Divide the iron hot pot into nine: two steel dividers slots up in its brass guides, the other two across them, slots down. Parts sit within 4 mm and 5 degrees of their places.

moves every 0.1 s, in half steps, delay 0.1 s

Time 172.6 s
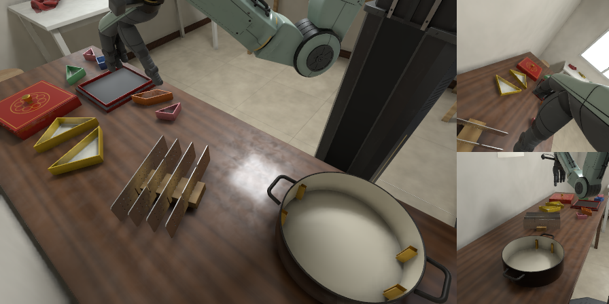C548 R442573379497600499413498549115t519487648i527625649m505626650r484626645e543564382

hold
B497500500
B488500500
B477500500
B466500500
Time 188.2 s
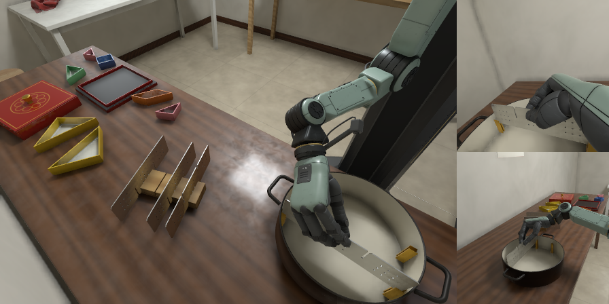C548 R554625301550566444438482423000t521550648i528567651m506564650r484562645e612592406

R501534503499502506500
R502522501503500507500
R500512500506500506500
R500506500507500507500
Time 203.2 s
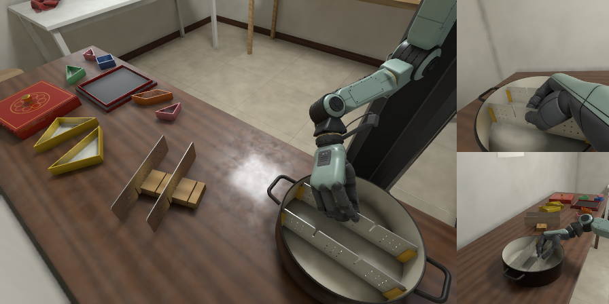C548 R569634320544570444435482426006t521544648i528570651m505569649r484568645e633592421

Rt499497500
R498480499
R494442501500502500500i500499500
R483422504503504499500
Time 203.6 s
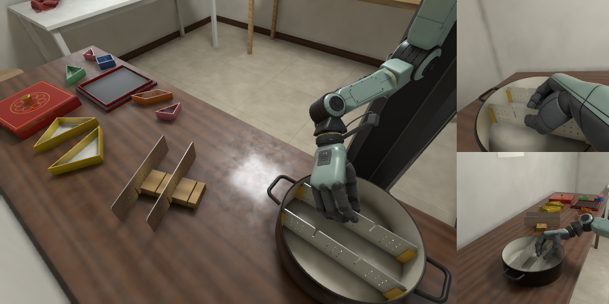C548 R569631320544570444435482426014t520540648i528574650m505572649r484573645e634592421

R469422509503508499500t500500501
R449434513503514499500
R431452516503518499500
R416470521503522499500
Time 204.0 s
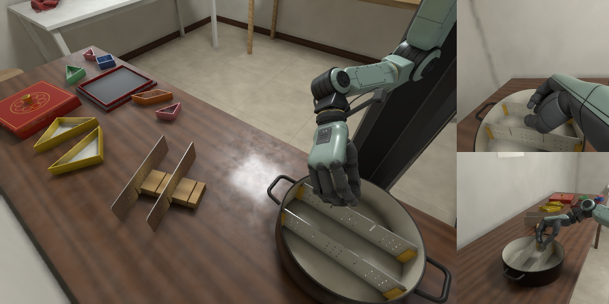C548 R560615322539571442429484432014t520540649i528573650m505572649r484573645e630593418

R405482523504526500500
R401494525506528501500
R400498524506528501500
R397500525506528501500
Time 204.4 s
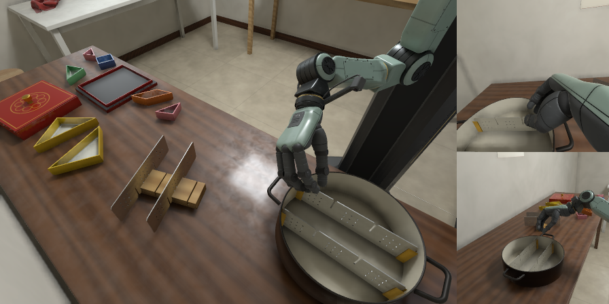C548 R538611327527573438417486447013t520540649i528573650m505572649r484573645e622593414

R397502525507530500500
R398502523507530500500
R398500523506530501500
R400500524506528501500
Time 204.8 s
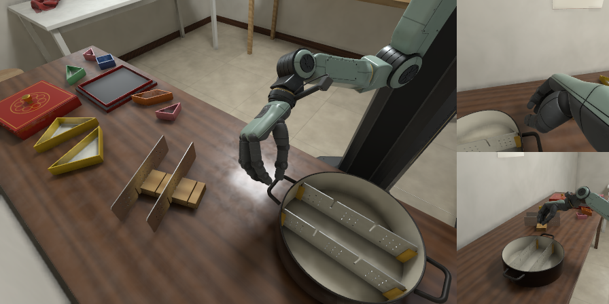C548 R515611332514576437407488465013t520540649i528573650m505572649r484573645e611592410

R400500524506528501500
R398500523506530501500
R399502522506530501500
R399502522508530503500
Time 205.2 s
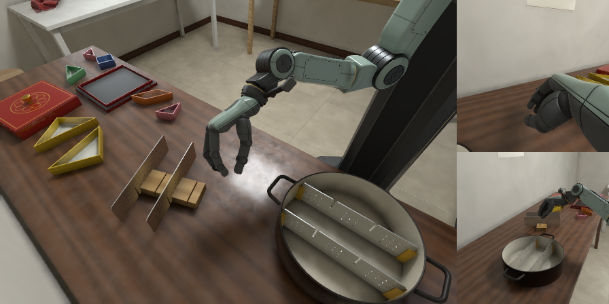C548 R492611338501578438402489486013t520540649i528573650m505572649r484573645e599589407

R398500523508530503500
R398500523506528501500
R397500521506528501500
R397502521506530501500
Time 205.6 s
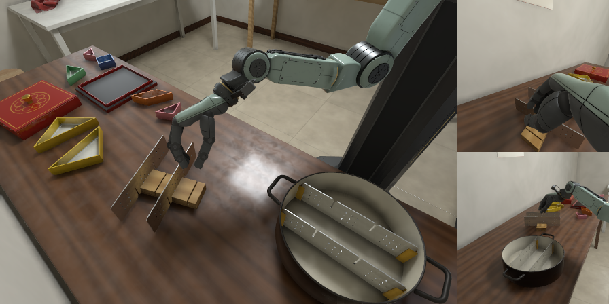C548 R469611343488581443401489506013t520540649i528573650m505572649r484573645e585584403

R399504522506530501500
R405508520507528500500
R410512519509526501500
R424518516506522501500
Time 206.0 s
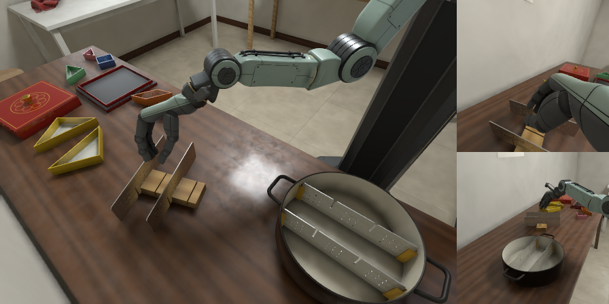C548 R446612349477583450404489526013t520540649i528573650m505572649r484573645e569575398

R444524510503518502500
R464522505503512502500
R480516502503506502500
R493510500
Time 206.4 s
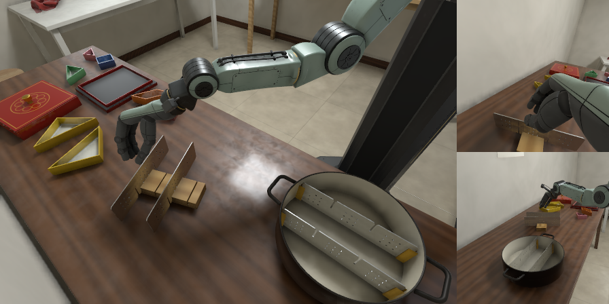C548 R434617351471584455408488537013t520540649i528573650m505572649r484573645e562569395

R500506500
R500502500
hold
hold
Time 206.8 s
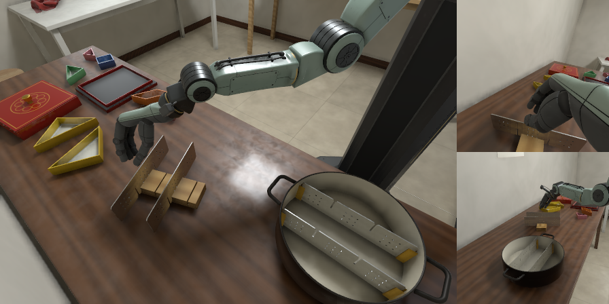C548 R434618351470585456408487537013t520540649i528573650m505572649r484573645e562569395

R503520499500502500500
R504540498497502501500
R504548498497502501500
R501546498
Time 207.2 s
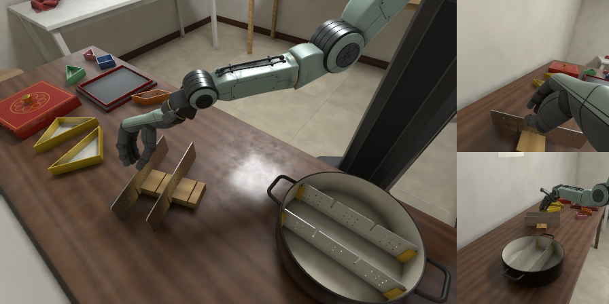C548 R434625351469584455409487538013t520540649i528573650m505572649r484573645e562569395

R501542498
R500532500
R500518500
hold
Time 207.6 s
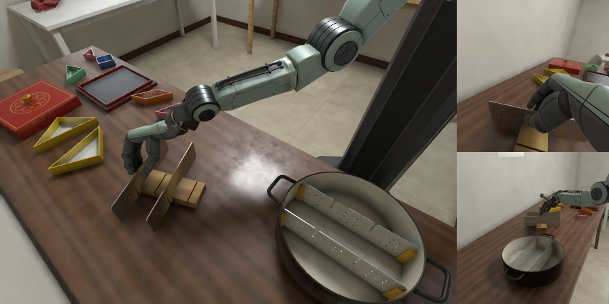C548 R434632351469584455409487539013t520540649i528573650m505572649r484573645e560567394

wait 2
Rt500502500i500498500m500499500r500499500
Rt500506500i500495500m500496500r500495500
hold
Rt499506500i500495500m500496500r500495500
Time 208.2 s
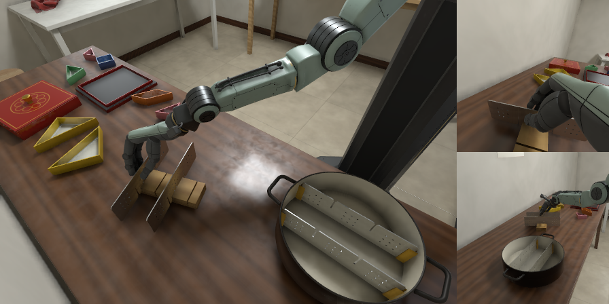C548 R434632351469584455409487539009t520542649i528570650m505571650r484572645e560567394

Rt499505500i500495500m500496500r500495500
Rt500505500i500495500m500496500r500495500
Rt500501499i500499499m500495500r500499500
Rt500506498i499497499m500500499r500499499
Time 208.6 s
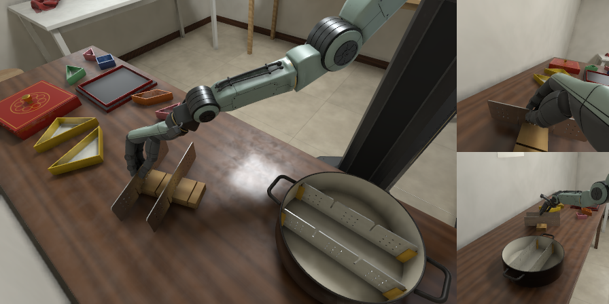C548 R434632351469584455409487539000t519547650i528565651m505566650r484566646e560567394

R500498500t501513496i499494498m500499499r500498499
R500482500t502519494i499490497m500497498
R500464500t502520493i499489496m501495498r501497499
R500442500r501496498
